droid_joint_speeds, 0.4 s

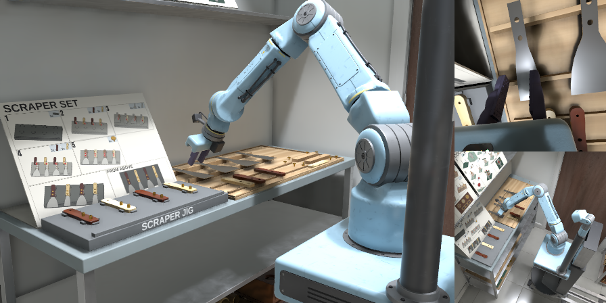R joints 36 46 36 103 111 -19 57, 668 -101 71, 53 1 -85, 1 -100 0, 32. Torso joints 523. Base. Camera -248 843 363, 64 -74 -20, -76 -65 0

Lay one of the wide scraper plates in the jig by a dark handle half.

[0.17, 0.18, -0.17, -0.31, -1.02, 0.50, 0.46, 0.56, 0.000, 0.000, 0.000, 0.000]
